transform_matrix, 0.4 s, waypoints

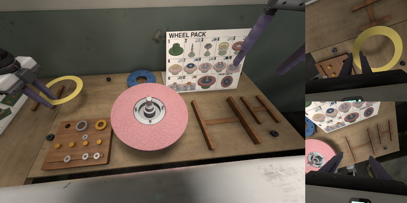R 370 -320 301, 0 0 -100, -45 -89 0, 96. L 449 390 115, 1 0 -100, 99 -17 1, 25. Base. Head -5 54. Camera 143 -7 482, 58 -6 -81, -9 -100 0
right matrix: 0.895 -0.447 0.001 0.370 -0.447 -0.895 -0.002 -0.320 0.002 0.001 -1.000 0.301; gripper: 0.096
left matrix: 0.167 0.986 0.008 0.449 0.986 -0.167 0.004 0.390 0.005 0.007 -1.000 0.115; gripper: 0.025
base: 0.000 0.000 0.000
head: -0.095 0.943

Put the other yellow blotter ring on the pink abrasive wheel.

right matrix: 0.895 -0.447 0.002 0.370 -0.447 -0.895 -0.001 -0.320 0.002 0.000 -1.000 0.301
left matrix: 0.501 0.865 -0.004 0.405 0.865 -0.501 0.001 0.262 -0.001 -0.004 -1.000 0.179; gripper: 0.000
head: -0.096 0.943
